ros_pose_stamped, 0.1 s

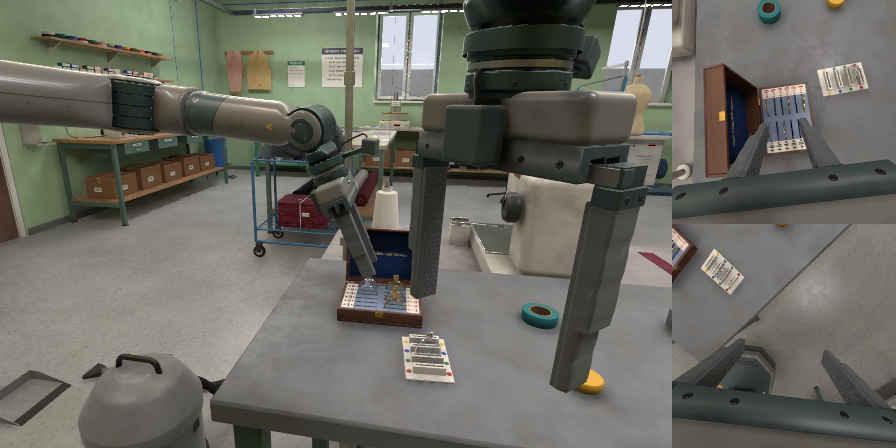R 666 -282 206, 0 0 -100, 0 -100 0, 128. L 807 86 88, 32 -24 -92, -61 -80 0, 52. Camera 431 -465 364, 47 84 -29, 87 -48 1
right_pose: {position: {x: 0.6660, y: -0.2819, z: 0.2059}, orientation: {x: -1.000, y: 0.001, z: 0.001, w: 0.000}}
right_gripper: {position: 0.1280}
left_pose: {position: {x: 0.8070, y: 0.0865, z: 0.0882}, orientation: {x: 0.927, y: -0.313, z: 0.195, w: 0.066}}
left_gripper: {position: 0.0523}

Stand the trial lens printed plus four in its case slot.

right_pose: {position: {x: 0.6659, y: -0.2818, z: 0.2060}, orientation: {x: -1.000, y: 0.001, z: 0.000, w: 0.000}}
left_pose: {position: {x: 0.7940, y: 0.0697, z: 0.1341}, orientation: {x: 0.927, y: -0.313, z: 0.195, w: 0.066}}
left_gripper: {position: 0.0723}
